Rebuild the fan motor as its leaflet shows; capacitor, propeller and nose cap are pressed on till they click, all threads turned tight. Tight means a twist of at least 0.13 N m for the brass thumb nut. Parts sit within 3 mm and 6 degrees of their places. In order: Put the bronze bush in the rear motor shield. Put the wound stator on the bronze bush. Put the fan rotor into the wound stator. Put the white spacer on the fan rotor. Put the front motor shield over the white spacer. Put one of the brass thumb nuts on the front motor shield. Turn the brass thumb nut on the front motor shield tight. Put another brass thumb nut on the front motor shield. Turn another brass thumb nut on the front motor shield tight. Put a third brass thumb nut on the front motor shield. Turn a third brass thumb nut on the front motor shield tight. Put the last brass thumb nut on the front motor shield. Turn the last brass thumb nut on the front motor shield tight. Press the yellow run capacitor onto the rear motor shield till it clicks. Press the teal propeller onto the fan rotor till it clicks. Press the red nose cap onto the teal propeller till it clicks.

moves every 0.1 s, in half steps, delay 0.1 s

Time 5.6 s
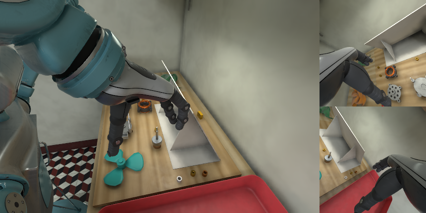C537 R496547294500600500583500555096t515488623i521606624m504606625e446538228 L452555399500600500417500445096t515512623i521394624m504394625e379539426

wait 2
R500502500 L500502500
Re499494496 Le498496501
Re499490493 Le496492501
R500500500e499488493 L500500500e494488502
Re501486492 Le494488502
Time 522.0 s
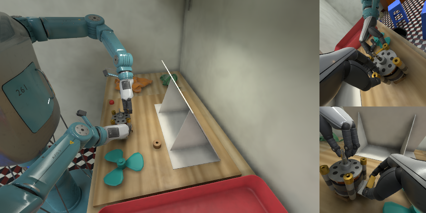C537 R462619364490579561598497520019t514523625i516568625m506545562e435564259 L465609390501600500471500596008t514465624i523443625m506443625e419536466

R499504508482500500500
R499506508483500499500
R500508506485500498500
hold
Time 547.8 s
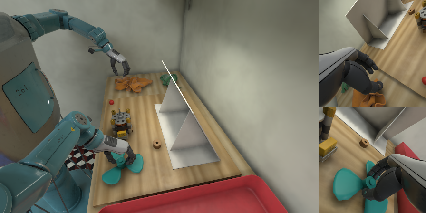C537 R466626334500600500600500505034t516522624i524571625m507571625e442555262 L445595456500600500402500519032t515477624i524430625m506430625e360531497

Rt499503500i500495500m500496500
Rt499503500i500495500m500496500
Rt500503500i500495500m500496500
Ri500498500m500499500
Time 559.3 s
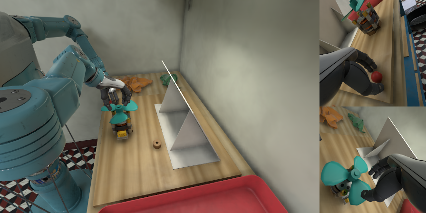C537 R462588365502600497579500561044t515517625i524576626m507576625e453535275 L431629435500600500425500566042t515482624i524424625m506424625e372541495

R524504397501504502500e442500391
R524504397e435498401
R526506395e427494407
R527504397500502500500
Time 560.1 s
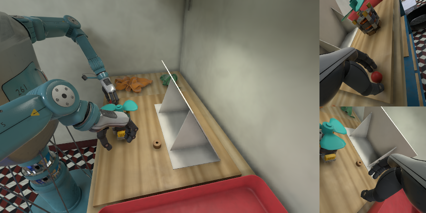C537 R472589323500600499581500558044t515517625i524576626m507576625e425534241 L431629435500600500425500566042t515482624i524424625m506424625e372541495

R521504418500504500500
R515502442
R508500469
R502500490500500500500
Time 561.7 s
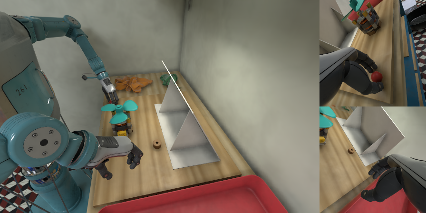C537 R477590305500600500582500557044t515517625i524576626m507576625e412534234 L431629435500600500425500566036t515478624i524428625m506427625e372541495

Lt500497500i500505500m500504500
Lt500497500i500505500m500504500
Lt500497500i500506500m500504500
Lt500497500i500506500m500504500
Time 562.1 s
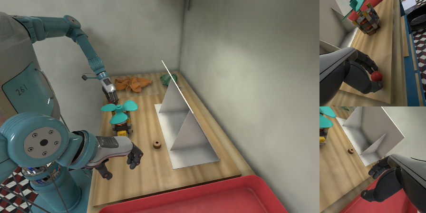C537 R477590305500600500582500557044t515517625i524576626m507576625e412534234 L431629435500600500425500566029t515475624i524432626m506432625e372541495

Lt500496500i500506499m500504500
Lt500496500i500507499m500504500
Lt500501500i500505499m500499500
Lt500495499i499503499m500502499
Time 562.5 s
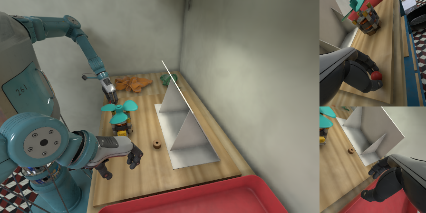C537 R476590305500600500582500557044t515517625i524576626m507576625e412534234 L431629435500600500424500566023t515473624i525436626m506435625e372541495

Lt501488497i498506498m500505498
Lt502482495i498508498m500508497
L502488499
L505462496t502483495i499509498
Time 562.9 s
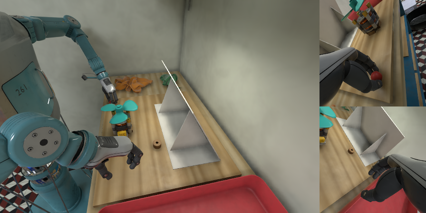C537 R476590305500600500582500557044t515517625i524576626m507576625e412534234 L430629436500600500424500566021t515472624i524437625m507436625e372541495

L510440484500498500500
L516430467
L526432448500496500500i498509497
R500500500 L536440429500496500500
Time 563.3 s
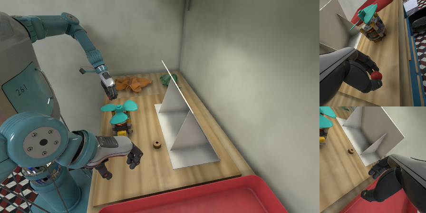C537 R476590305500600500582500557044t515517625i524576626m507576625e412534234 L433616431500600500424500565020t515472624i524437626m507436625e371538496

L540446418500496500500
L541448414500494500500
L541448414t502486496i499507497m499506498e595486460
L541448414499496498500t501489497i499506498m499505498e594480450
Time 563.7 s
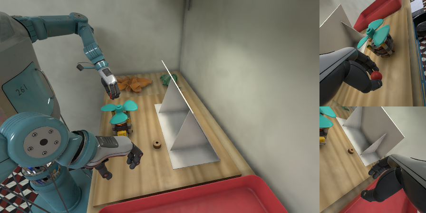C537 R476590305500600500582500557044t515517625i524576626m507576625e412534234 L442605413500600501421499562021t515472624i524437626m507436625e387536491

L541448414499494498500t501488497e589478444
L543448415499494498500
L543450415500494500500
L543450415500494500500i499507498
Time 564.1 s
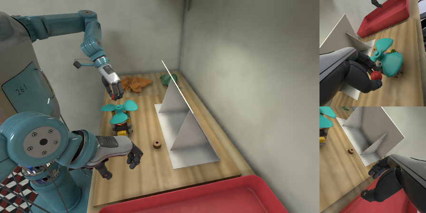C537 R476590305500600500582500557044t515517625i524576626m507576625e412534234 L451594395500600500419500558021t515472624i524437625m506436625e407532479

L535464427
L523490448499498498500e537492454
L513506473
L506506489
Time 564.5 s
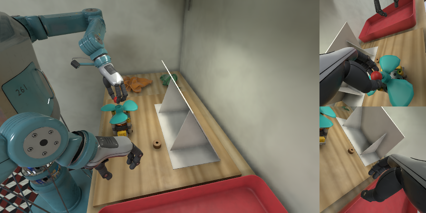C537 R476590305500600500582500557044t515517625i524576626m507576625e412534234 L457588381500600500417500556021t515472624i524437625m506436625e419528466

hold
hold
hold
L499510498t502485496i498508498m500507498
L500520497t502484496i498509498
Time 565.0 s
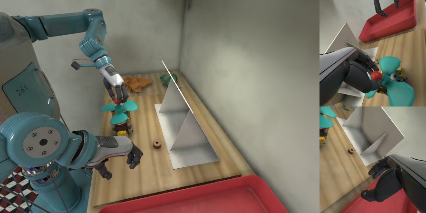C537 R476590305500600500582500557044t515517625i524576626m507576625e412534234 L458589380500600500417500556021t515472624i524437625m506436625e420529465

L500522497
L502518499
L500516500
L500514500
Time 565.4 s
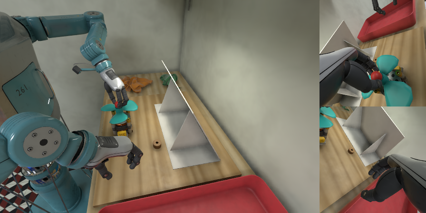C537 R476590305500600500582500557044t515517625i524576626m507576625e412534234 L458593380500600500417500556021t515472624i524437626m506436625e421531464

L500516500t502483495i498510497m500508497
L498520501t502480494m500509497
L498520501t503478493i498511496m500509496
L498520501
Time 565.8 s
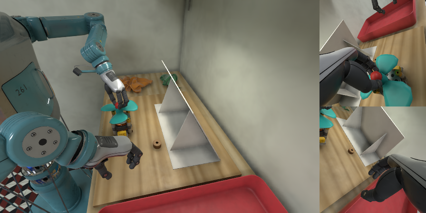C537 R476590305500600500582500557044t515517625i524576626m507576625e412534234 L458594380501600500417501556020t515472624i524438626m506437625e421533464

Lt502478493
hold
L500514503
L500510503
L498506501
L498502501
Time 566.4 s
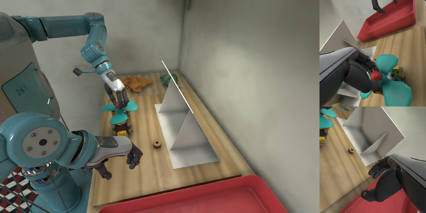C537 R476590305500600500582500557044t515517625i524576626m507576625e412534234 L458594380501600500417501556020t515472624i524438625m506437624e421533464

hold
hold
L498500501
L500498503
L501496502
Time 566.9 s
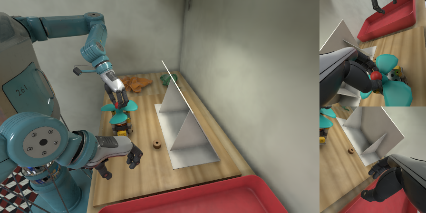C537 R476590305500600500582500557044t515517625i524576626m507576625e412534234 L458594380500600500417500556020t515472624i524438625m507436624e421532464

L500494500
hold
L500494500
hold
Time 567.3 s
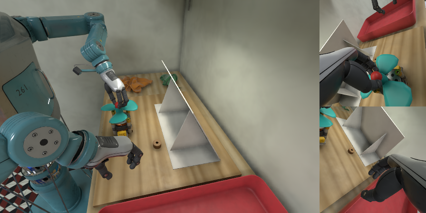C537 R476590305500600500582500557044t515517625i524576626m507576625e412534234 L458593380500600500417500556020t515472624i524438625m507436624e421532464

hold
L500500500500498500500
L500502500500496500500
L499506498500494500500
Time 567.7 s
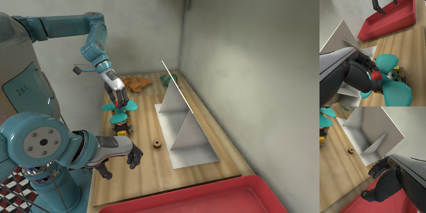C537 R476590305500600500582500557044t515517625i524576626m507576625e412534234 L458593380500600500417500556020t515472624i524438625m507436625e421532464

L499506498
L500504500501498502500
L498500501
L498500501
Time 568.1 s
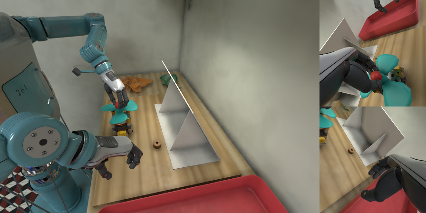C537 R476590305500600500582500557044t515517625i524576626m507576625e412534234 L458594380500600500415500553020t514472624i524438625m507436624e421533464

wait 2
Lt502489497i499506498m500505498
Lt499500500i500501500m500501500
Lt500501500i500499500m500499500
Lt500501500i500498500m500498500
Lt500501500i500498500m500498500
Lt500502500i500497500m500497500
Lt500508500i500489500m500491500
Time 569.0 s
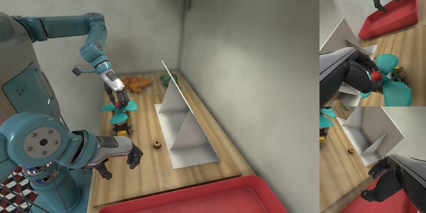C537 R476590305500600500582500557044t515517625i524576626m507576625e412534234 L458594380500600500415500553025t514474624i524435625m507434625e421533464

Lt501511500i500486500m500487500
Lt501509500i500489500m500490501
hold
Lm500499500
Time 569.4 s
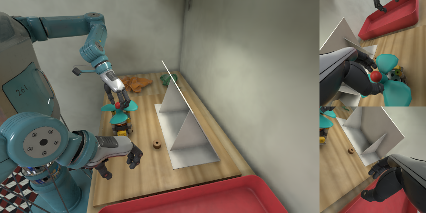C537 R476590305500600500582500557044t515517625i524576626m507576625e412534234 L458594380500600500415500553046t515483624i524423626m507422625e421533464

hold
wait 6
L500488500
L500470500e498474501
L499460514500498500500
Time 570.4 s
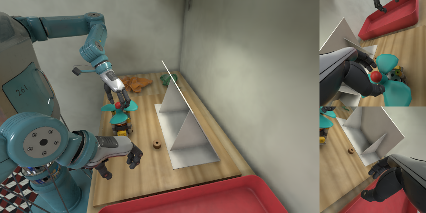C537 R476590305500600500582500557044t515517625i524576626m507576625e412534234 L458593380500600500415500553049t515485624i524421626m507422625e421532464

L493464541500494500500
L488476569500490500500
L486490587500488500500
L483500597500486500500e430498569
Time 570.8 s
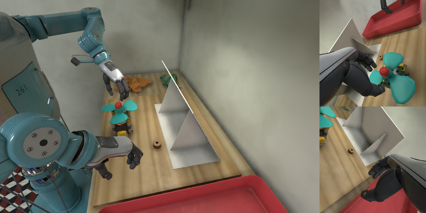C537 R476590305500600500582500557044t515517625i524576626m507576625e412534234 L456586388500600500413500550049t515485624i524421626m507422625e416527470

L483504600500486500500e422498568
L483504600500486500500e418502561
L483504600501486502500e412506558
L483502600501486502500e410506549
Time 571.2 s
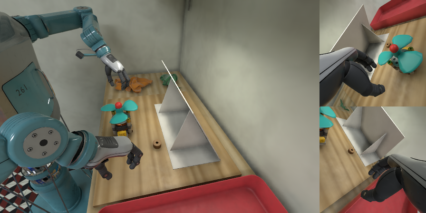C537 R476590305500600500582500557044t515517625i524576626m507576625e412534234 L453586409501600500409501540049t515485624i524421626m507422625e399528485

L483504600501486502500e408506543
L483504600500488500500e409506532
L485502598500488500500
L485502598500486500500
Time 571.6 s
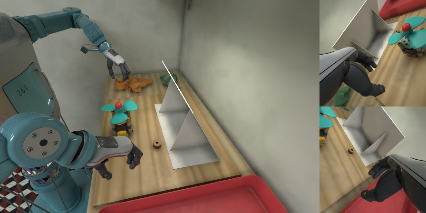C537 R476590305500600500582500557044t515517625i524576626m507576625e412534234 L449587430500600500405500531049t515485624i524421626m507422625e379529494

L483504600501486502500
L486502587501488502500
L490502567501490502500
L494502542500494500500
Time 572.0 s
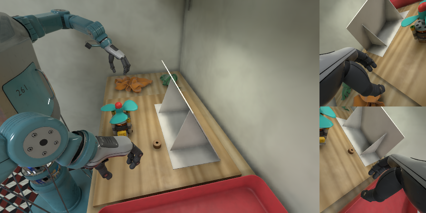C537 R476590305500600500582500557044t515517625i524576626m507576625e412534234 L446587451500600500402500522049t515485624i524421626m507422625e362531497

L497500518
hold
hold
hold
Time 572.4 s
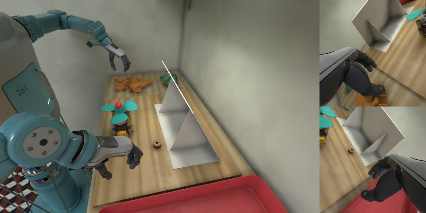C537 R476590305500600500582500557044t515517625i524576626m507576625e412534234 L445587456500600500402500520049t515485624i524421626m507422625e358532497

hold
hold
hold
hold
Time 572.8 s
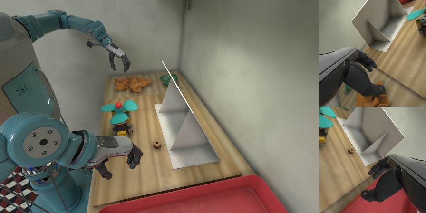C537 R476590305500600500582500557044t515517625i524576626m507576625e412534234 L445587456500600500402500520049t515485624i524421626m507422625e358532497

hold
hold
hold
hold
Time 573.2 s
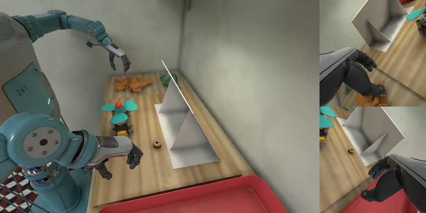C537 R476590305500600500582500557044t515517625i524576626m507576625e412534234 L445587456500600500402500520049t515485624i524421626m507422625e358532497

done
